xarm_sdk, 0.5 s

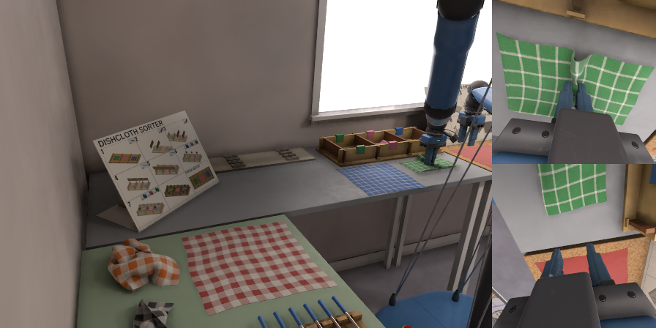R 383 -298 96, 0 1 -100, 100 0 0, 40. L 402 -135 14, 0 0 -100, 0 -100 0, 10. Base. Camera -765 1124 629, 87 -32 -38, -34 -94 0
right.set_servo_cartesian([382.8, -297.9, 96.3, 179.9, -0.3, 90.1])
right.set_gripper_position(363)
left.set_servo_cartesian([402.4, -134.7, 14.5, -179.8, 0.1, 0.0])
left.set_gripper_position(87)
base.move(0.0, 0.0, 0.0)

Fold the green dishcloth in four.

right.set_servo_cartesian([382.8, -297.8, 96.3, 179.9, -0.3, 90.1])
left.set_servo_cartesian([401.6, -134.6, 24.0, -179.7, 0.1, 0.0])
left.set_gripper_position(4)
base.move(0.0, -0.2, 0.0)
